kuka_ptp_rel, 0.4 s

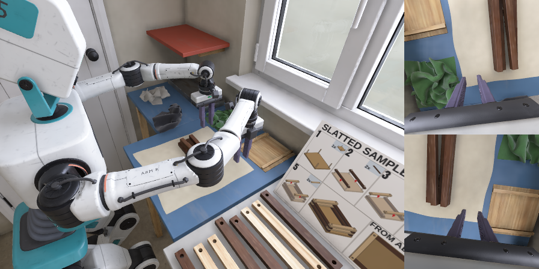R joints 95 20 -90 54 -87 94 -57, 606 -180 816, 0 0 -100, 100 1 0, 35. L joints 95 4 -89 44 -88 94 -51, 607 72 821, 1 0 -100, -100 0 -1, 33. Torso joints 201. Base. Camera 147 -648 1452, 40 66 -63, 85 -52 -1

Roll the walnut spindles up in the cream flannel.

R: PTP_REL {A1 -0.28, A2 -1.39, A3 -0.19, A4 -2.79, A5 -0.22, A6 -0.22, A7 -0.95}
R: GRIP(31.9)
L: PTP_REL {A1 -0.76, A2 -2.71, A3 -0.13, A4 -5.84, A5 0.16, A6 0.29, A7 -3.03}
